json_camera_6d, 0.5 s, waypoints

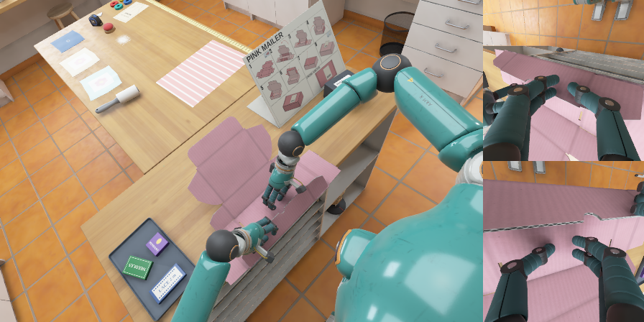R 111 129 902, -10 75 66, -71 41 -57, 25, tips 0 -22 145, 12 21 146, -12 21 146. L 75 215 813, 50 12 86, -50 85 18, 14, tips 0 15 145, 12 -14 147, -12 -18 148. Base. Camera 1697, -18 -54 -82
{"right": {"position": [0.111, 0.129, 0.902], "rotation": [0.699, 0.523, -0.488, -0.708, 0.414, -0.571], "gripper": 0.025, "thumb": [0.000, -0.022, 0.145], "index": [0.012, 0.021, 0.146], "middle": [-0.012, 0.021, 0.146]}, "left": {"position": [0.075, 0.215, 0.813], "rotation": [0.706, 0.516, -0.484, -0.499, 0.848, 0.177], "gripper": 0.014, "thumb": [0.000, 0.015, 0.145], "index": [0.012, -0.014, 0.147], "middle": [-0.012, -0.018, 0.148]}, "base": [0.000, 0.000, 0.000]}

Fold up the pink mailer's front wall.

{"right": {"position": [0.115, 0.132, 0.906], "rotation": [0.707, 0.514, -0.486, -0.702, 0.425, -0.571], "gripper": 0.036, "thumb": [0.000, -0.033, 0.148], "index": [0.012, 0.021, 0.146], "middle": [-0.012, 0.021, 0.147]}, "left": {"position": [0.085, 0.243, 0.792], "rotation": [0.706, 0.518, -0.483, -0.499, 0.848, 0.179], "gripper": 0.012, "thumb": [0.000, 0.016, 0.145], "index": [0.012, -0.015, 0.147], "middle": [-0.012, -0.013, 0.146]}, "base": [0.000, 0.000, 0.000]}
